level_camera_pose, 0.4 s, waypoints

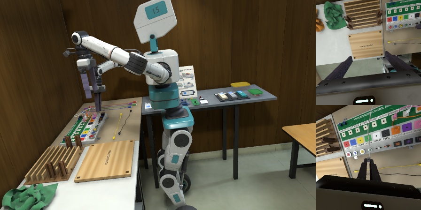R -464 524 1473, -8 97 -21, 33 22 92, 11. L -360 293 1098, 0 100 0, -5 0 100, 128. Base. Camera 1481, -4 34 94, 99 10 0
R384631618492597479533522592011 L410573525500600500495500600128 B500500500

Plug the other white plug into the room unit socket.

R368635625448585492501510599006
